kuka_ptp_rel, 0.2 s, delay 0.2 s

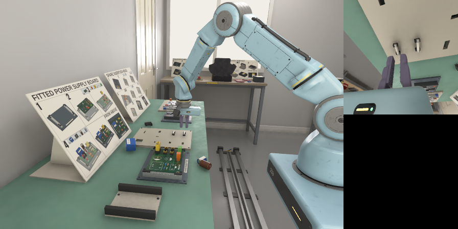R joints 29 47 -12 96 3 44 30, 496 -334 54, 0 -1 -100, 100 -1 0, 14. Torso joints 583. Camera 433 580 383, 12 -95 -29, -99 -13 2

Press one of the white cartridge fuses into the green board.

PTP_REL {A1 0.50, A2 1.19, A3 0.44, A4 0.70, A5 1.05, A6 -2.28, A7 -0.01}
